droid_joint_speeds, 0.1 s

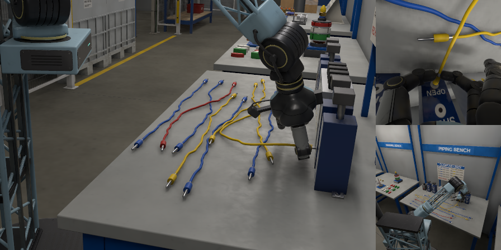R joints 56 54 27 88 0 35 -123, 736 -398 873, 31 23 -92, 8 96 27, 7, tips 0 -17 156, 30 110 168, 0 14 159, -30 110 168. Torso joints 523. Base. Camera 368 -1425 1293, 9 94 -33, 100 -8 4

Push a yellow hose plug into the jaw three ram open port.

[-0.03, 0.02, -0.01, -0.06, 0.00, 0.03, 0.01, 1.00, 0.000, 0.012, -0.012, 0.000, -0.027, 0.018, 0.000, -0.029, -0.020, 0.000, -0.008, 0.011, 0.000, 0.000, 0.000, 0.00]
